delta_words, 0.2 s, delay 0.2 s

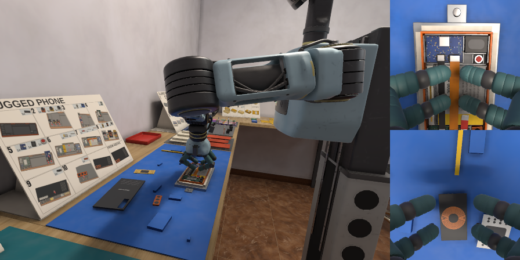R 19 287 961, -26 97 3, 11 0 99, 35, tips 19 -26 110, 19 25 110, -19 26 110, -19 -26 110. L 31 304 746, 7 95 29, 97 0 -23, 8, tips 19 12 109, 19 -12 109, -19 -12 109, -19 12 109. Base. Camera 326, 1 21 98, 100 -6 0

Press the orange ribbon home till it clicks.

R right 0 open 1t500499500i500501500m500500500r500500500 L left 1 up 2 away 1 tipaway 0 close 8t500495500i500505500m500505500r500495500 B500500500
